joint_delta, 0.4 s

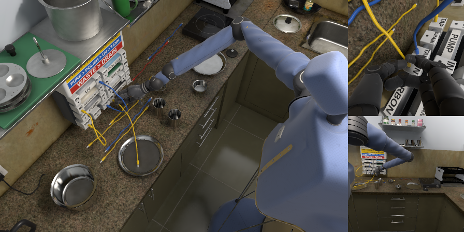R joints 66 55 -94 95 -6 -21 73, 968 -279 128, 78 33 -53, 40 37 84, 0, tips 0 -8 170, 15 7 173, -15 -26 119. Torso joints 860. Base. Camera 367 595 1502, 16 -53 -83, -95 -30 0

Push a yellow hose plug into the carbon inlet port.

R500496501493500500500500t500505499i500487494m500500500 B500500500
